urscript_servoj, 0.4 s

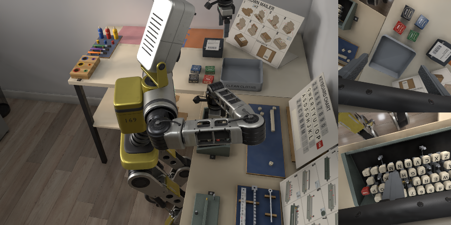R joints 99 16 -100 123 -87 79 -58, 279 -7 61, 1 0 -100, 27 96 0, 0. L joints -13 129 26 88 128 -99 15, 386 392 316, 0 0 -100, 0 100 0, 110. Torso joints 376. Base. Camera 74 -932 1051, 1 73 -69, 99 -7 -7
servoj([1.7319, 0.2724, -1.7522, 2.1490, -1.5229, 1.3730, -1.0104]) # right
rq_move(255) # right
servoj([-0.2203, 2.2525, 0.4504, 1.5368, 2.2367, -1.7254, 0.2545]) # left
rq_move(0) # left
set_torso([0.376])
set_base([0.000, 0.000, 0.0000])

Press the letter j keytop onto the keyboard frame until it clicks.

servoj([1.7747, 0.3014, -1.7278, 2.1142, -1.4556, 1.3894, -0.9786]) # right
rq_move(226) # right
servoj([-0.2228, 2.2536, 0.4507, 1.5367, 2.2368, -1.7236, 0.2548]) # left
set_torso([0.377])
set_base([0.000, 0.000, 0.0002])
